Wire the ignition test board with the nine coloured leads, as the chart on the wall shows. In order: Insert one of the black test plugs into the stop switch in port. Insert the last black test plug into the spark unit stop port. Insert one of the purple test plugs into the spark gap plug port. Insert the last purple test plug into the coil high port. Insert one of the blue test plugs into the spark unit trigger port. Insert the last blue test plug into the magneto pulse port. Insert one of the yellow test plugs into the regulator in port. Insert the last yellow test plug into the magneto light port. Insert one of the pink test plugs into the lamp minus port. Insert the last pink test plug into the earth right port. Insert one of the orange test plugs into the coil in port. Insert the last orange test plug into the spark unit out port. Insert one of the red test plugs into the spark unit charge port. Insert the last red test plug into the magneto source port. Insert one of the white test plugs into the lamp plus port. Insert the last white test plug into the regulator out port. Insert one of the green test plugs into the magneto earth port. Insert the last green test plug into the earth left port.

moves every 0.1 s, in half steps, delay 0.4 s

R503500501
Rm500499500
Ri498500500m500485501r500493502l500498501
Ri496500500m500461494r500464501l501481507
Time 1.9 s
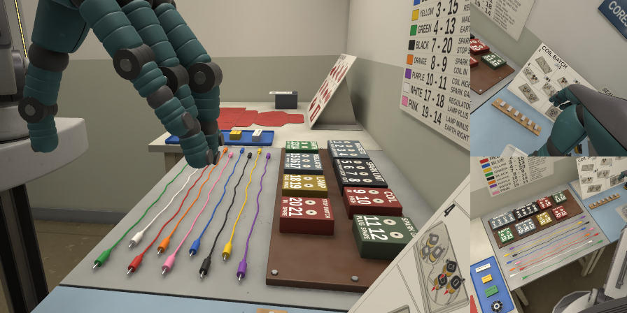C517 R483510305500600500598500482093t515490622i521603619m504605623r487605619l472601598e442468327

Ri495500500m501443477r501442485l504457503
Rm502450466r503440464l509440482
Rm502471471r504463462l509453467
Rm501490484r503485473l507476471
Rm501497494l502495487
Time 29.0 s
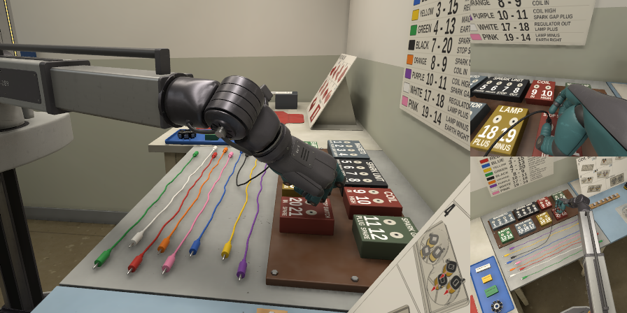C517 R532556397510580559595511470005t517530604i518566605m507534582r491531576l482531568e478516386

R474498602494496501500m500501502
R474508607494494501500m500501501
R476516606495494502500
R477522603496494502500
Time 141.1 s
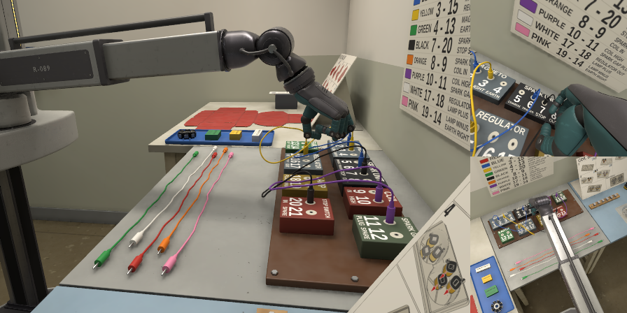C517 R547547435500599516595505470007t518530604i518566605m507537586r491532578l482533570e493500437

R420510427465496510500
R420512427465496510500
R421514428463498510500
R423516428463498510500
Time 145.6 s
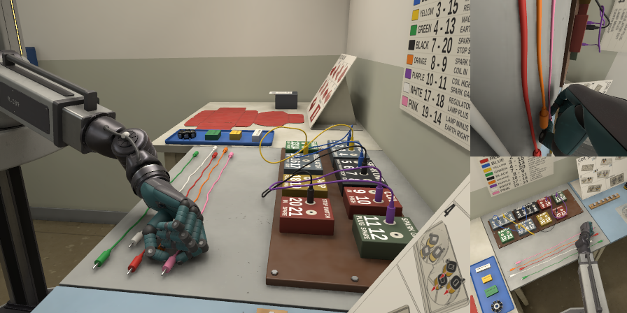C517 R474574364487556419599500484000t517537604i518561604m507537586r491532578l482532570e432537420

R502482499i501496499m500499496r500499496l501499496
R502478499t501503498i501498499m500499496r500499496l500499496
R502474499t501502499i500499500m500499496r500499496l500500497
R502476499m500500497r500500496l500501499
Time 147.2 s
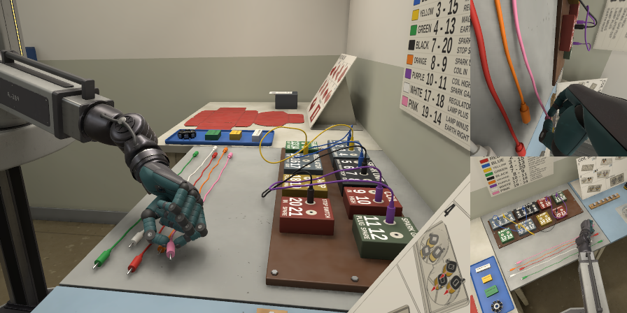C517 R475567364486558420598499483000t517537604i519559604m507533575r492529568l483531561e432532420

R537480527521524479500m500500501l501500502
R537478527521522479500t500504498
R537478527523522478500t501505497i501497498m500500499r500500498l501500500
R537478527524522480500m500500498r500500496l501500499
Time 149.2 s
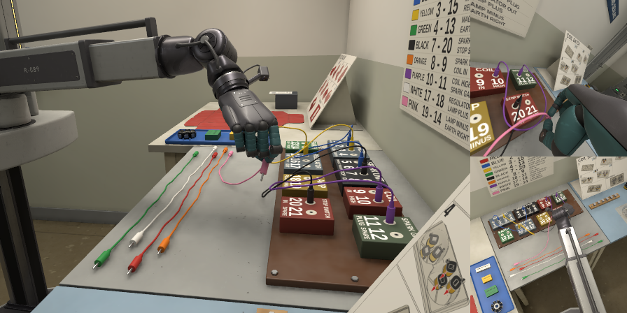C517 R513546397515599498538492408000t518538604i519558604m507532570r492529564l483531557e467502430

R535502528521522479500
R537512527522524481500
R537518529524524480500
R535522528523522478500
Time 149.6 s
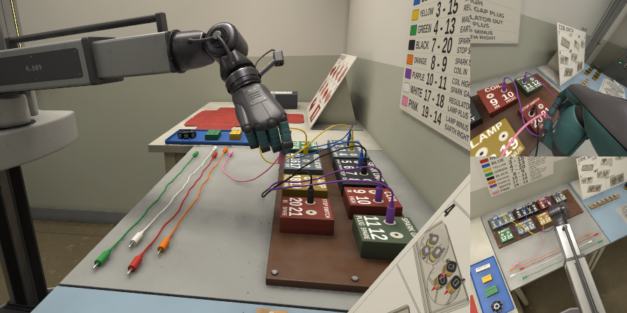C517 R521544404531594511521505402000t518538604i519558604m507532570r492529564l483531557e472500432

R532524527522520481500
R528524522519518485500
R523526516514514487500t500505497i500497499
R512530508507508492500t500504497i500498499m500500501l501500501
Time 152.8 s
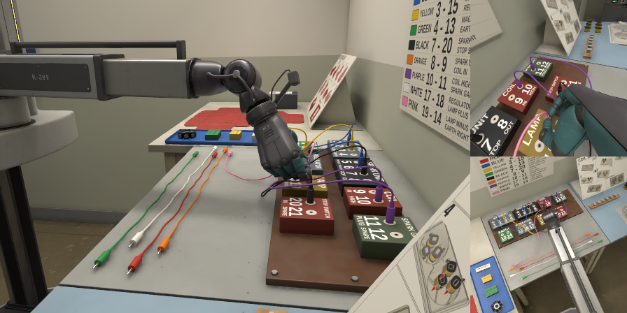C517 R535558416560577524496532405000t518538604i519558604m507532571r492529564l483531557e479514437

R502504499t501520484i503484489m500500499l501500500
R501502497t501516489i502488493r500500499
R501500497t500506497i500496498l501500500
Rt500499500i499500500m500500501r500500501l500500501
Ri499501500m500500501r499500500
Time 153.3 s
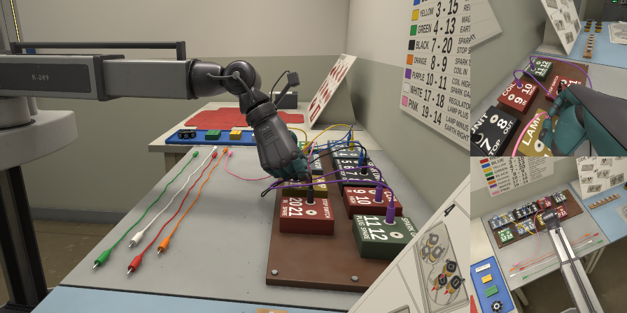C517 R535559416560577524496532405000t519538604i519557604m507532571r492529564l483531557e479514438

Rt500499500r499500500
Rt500499499i500502500r500500499
Rt500496500i500504501
Rt499493500i499506501m500500503r500500503l500500502
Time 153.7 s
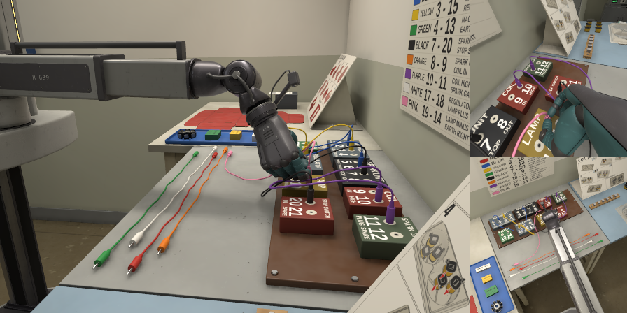C517 R535559416560577524496532405000t518538605i519557604m507532570r492529564l483530557e479514438

Rt499495500m499502510r499501505l501499505
R500500500m499502511r499501505l500501508
Rt500501500m499502509l500501505
Rt500501500m500502507r500501503l500501503
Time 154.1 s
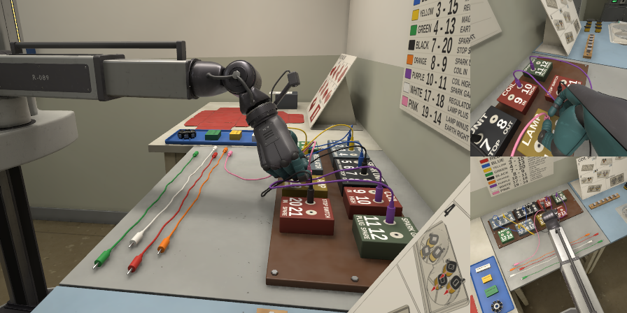C517 R535559416560577524496532405000t519535604i519560604m507533571r492529565l482530558e479514437

Rm500501503r500501503l501501502
Rm500501503r500501503l501501502
Rm500501502r500501503l500501502
Rl500501502
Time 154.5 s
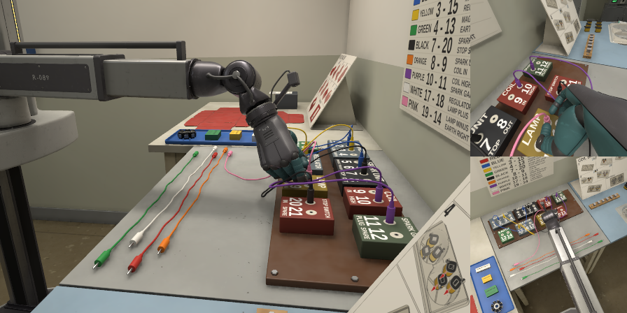C517 R535559416560577524496532405004t518530604i518565605m506534582r491530571l482531564e479514438

R502502499494500501500r500500502l500501502
R504504498487500501500r500500503l500501504
R504504500484500503500
R504506500480500505500l500500501
R504508500478500504500l500500501
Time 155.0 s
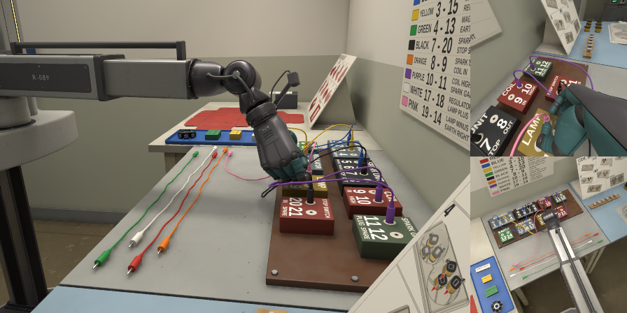C517 R535559416560577524496532405004t518531604i518565605m507536587r492532575l482532567e479514438

R504506500479500503500
R503504501486500502500
R503502501490500502500
R502502499
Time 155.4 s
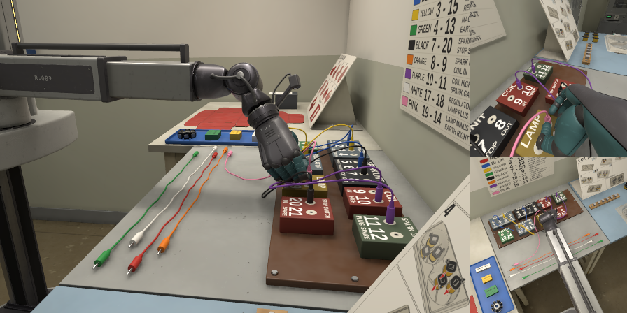C517 R535560416558580514495521402004t518531604i518565605m507536587r492532578l482533570e480516442

hold
hold
Rt500503500i501497500
Rt500505500i501495499
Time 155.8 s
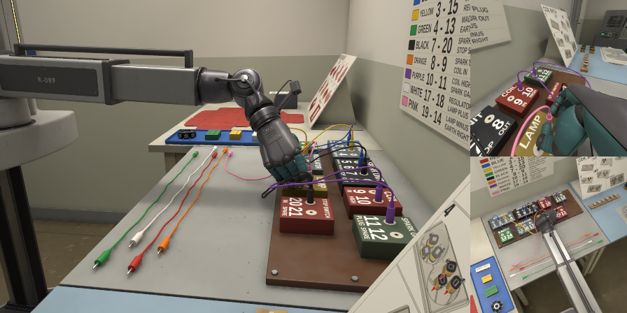C517 R536560416557582505495509400004t518531604i518565605m507536587r492532578l482532570e481519446

hold
Ri500495499
Rt500497500i501495499
Rt500501498i500496498r500500499l501500500
Rt501511493i502489493m500499497r500499496l501499498
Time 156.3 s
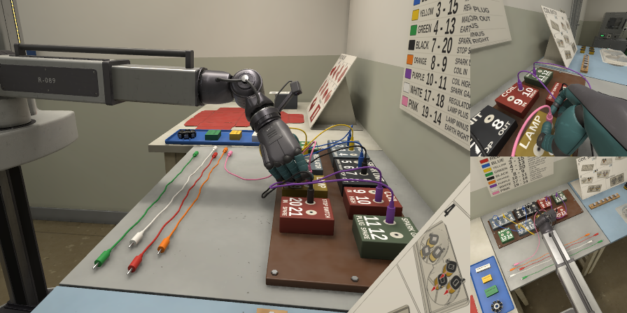C517 R536561416556582504495508400000t518534604i519562605m507536587r492532578l482532570e481519446

Rt502520488i504483488m500498496l501499496
Rt503522487i505482486m500498496r500499496l502499496
Rt503522486m500498496r500499496l502500496
R502502499i504482486m500498496r500499496l502500496
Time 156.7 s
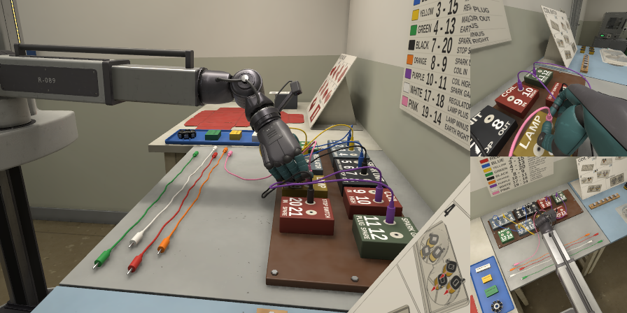C517 R536561416556582504495508400000t518533604i519558604m507536587r492532578l482532570e481519446

Rm500499496r500499496l501499496
Rm500499496r500499496l501499496
Rm500499496r500499496l500499496
R501502497m500499496r500499496
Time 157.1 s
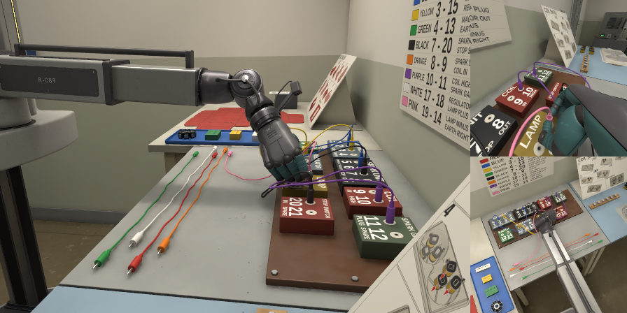C517 R536561416556582504495508400000t518536604i519556603m507534582r492530574l483531565e481519446

R501504497m500499496r500499496l500500498
R500508496504500498500m500500496r500500496
R500514496506500499500
R500516496
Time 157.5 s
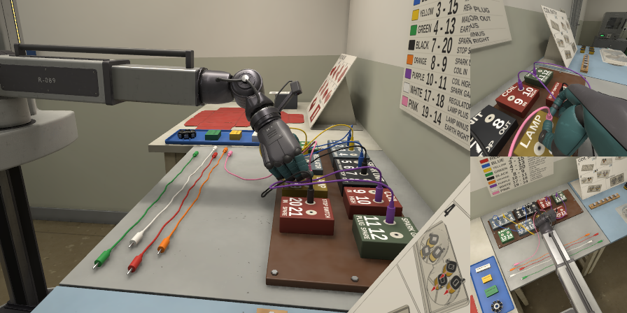C517 R536561416556582504495508400000t518536604i520556603m507532577r492529569l484530559e481519446

R501518497m500501498r500500497l500501499
R504522498
R504522498
hold
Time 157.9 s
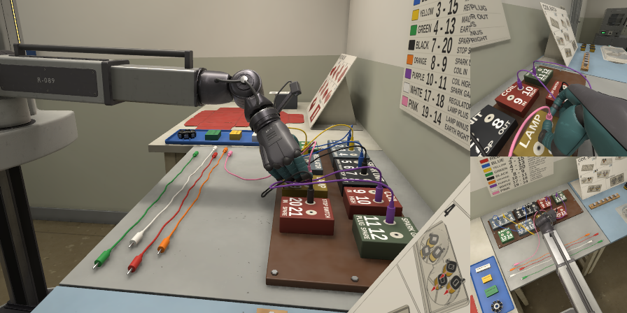C517 R536561416557582506495511401000t519536604i520556603m507532572r492529566l483530557e481519445

hold
hold
R502510499t500520487i503484489m500500499l501500501
R502506499t500518488i503485490
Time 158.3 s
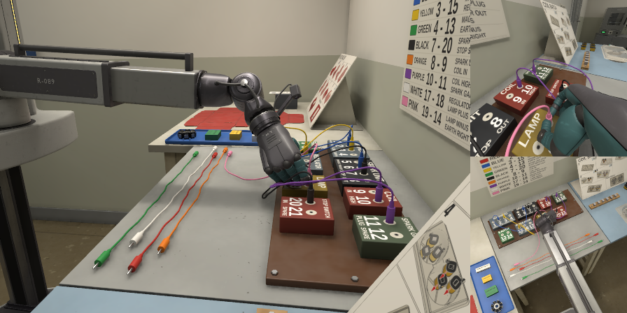C517 R536563416557582506495511401000t520536604i520556602m507533570r492529564l483531556e481520445

R502500499t500517489i503486491
R501496497t500516490
R501496497i503487491
hold
Rt501515490i503487491
hold
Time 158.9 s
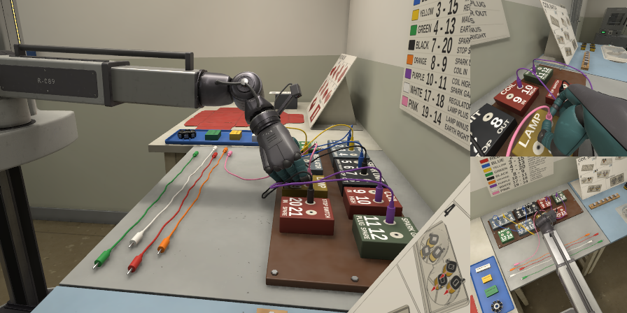C517 R536562416557582506495511401000t519536605i519556603m507533570r492529564l483531556e481520445

Rt501515491i503488492
R500500500t501510494i502492495m500500503r499500502l501500503
R502502499t500501497i500501499m500502510r499501509l500500506
Rt499495500i499508501m500502511r499501508l500501510
Rt498493500i498508502m499502512
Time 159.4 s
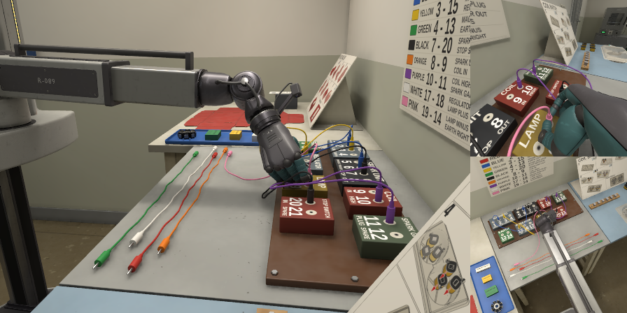C517 R536562416557582506495511401000t518536605i519557603m507533570r492529564l483531556e481520445

Rt499493500i498508502m499502509r500501503l499500504
Rt500497500i499503501m500501505r500501503l499500502
Rt501500500m500501502r500501503l500500502
R498496501i500499500r500501503l500501505
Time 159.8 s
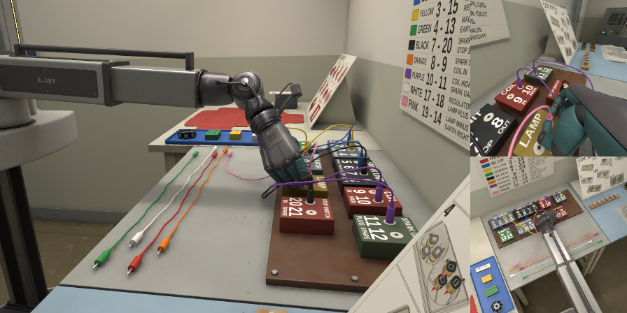C517 R536562416557582506495511401000t518533604i519562604m507534580r491529573l483531564e481520445

R493476508
R485452516
R480430523
R478424528500496500500
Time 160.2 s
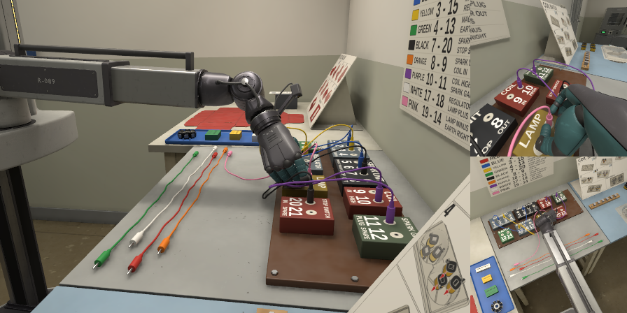C517 R536562416557582506495511401007t518529604i518566605m506536587r491531576l482531567e481520445

R476440539500486500500
R475462551499476503500
R472482559498468505500
R468496565498464505500
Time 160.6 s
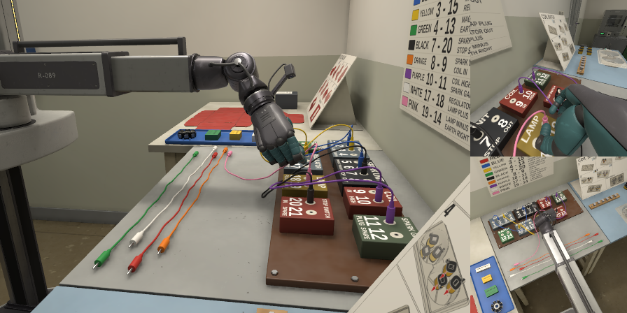C517 R532550420557582507496511401006t518530604i518566605m506536587r491531578l482532570e478512448

R468504570498462505500
R471506571497462503500
R470506569500462504500
R468504570500460504500
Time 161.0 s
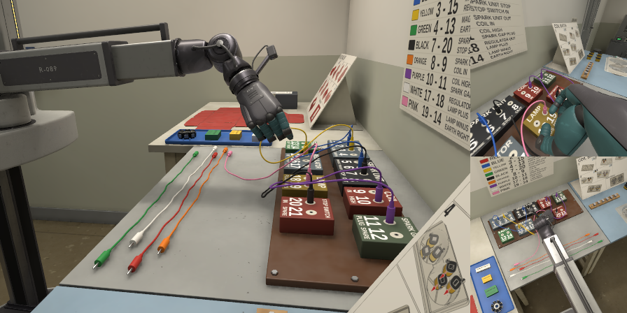C517 R526543432552584516514510402006t518530604i518566605m506536587r491531578l482532570e469503454

R470504569498460505500
R472506568498462505500
R471510571500460504500
R471516571500460504500
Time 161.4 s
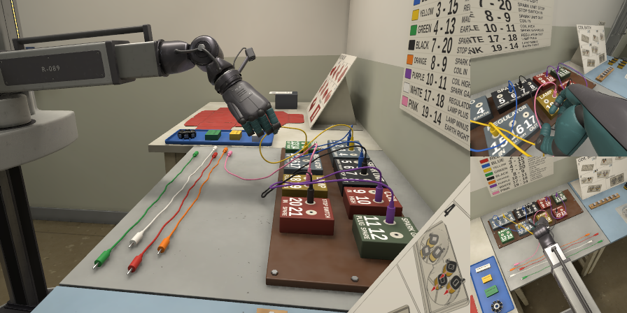C517 R519545446545585526538509408006t518530604i518566605m506536587r491531578l482532570e458504460

R470526569498462505500
R470536569498462505500
R471542571499460507500
R471546571499460507500
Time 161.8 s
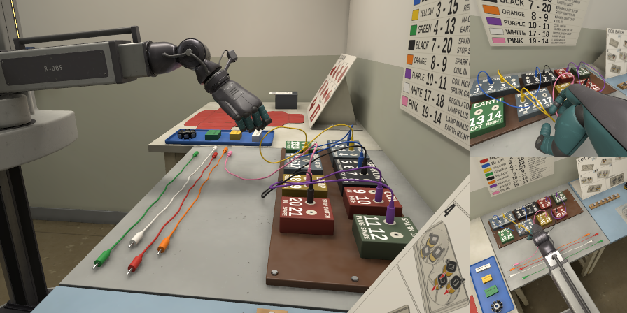C517 R511546464531588537566509425006t518530604i518566605m506536587r491531578l482532570e450504465

R470550569499462507500
R469548567500464504500
R471544562500466504500
R477540555498468505500
